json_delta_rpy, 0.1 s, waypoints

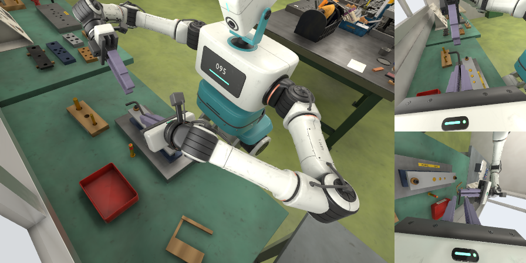R 440 -91 238, 0 87 -50, 0 50 87, 25. L 440 5 189, 0 -87 -50, -100 0 0, 6. Base. Camera 631 392 647, -48 -44 -76, -77 63 12

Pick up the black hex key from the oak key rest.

{"right": {"position": {"x": 0.3, "y": 28.9, "z": -16.3}, "rotation": {"roll": -0.3, "pitch": 0.6, "yaw": -0.3}}, "left": {"position": {"x": -0.3, "y": 0.9, "z": -0.1}, "rotation": {"roll": 0.2, "pitch": 0.1, "yaw": 0.6}, "grip": 0.00}, "base": {"forward": 0.4, "left": 0.2, "turn_left": 0.0}}
